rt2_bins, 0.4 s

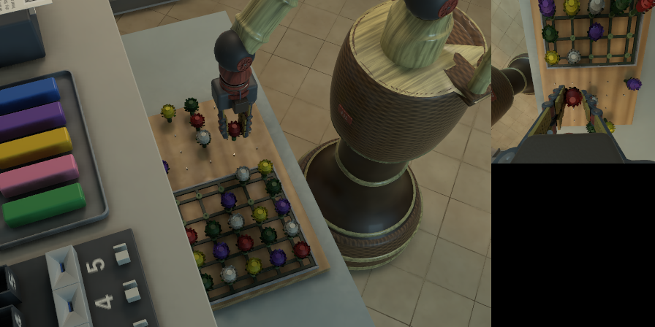R 556 -15 162, -1 -1 -100, 98 -18 -1, 33. Camera 941 637 1272, -28 -43 -86, -86 51 2

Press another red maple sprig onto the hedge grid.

0 143 196 125 128 128 128 207
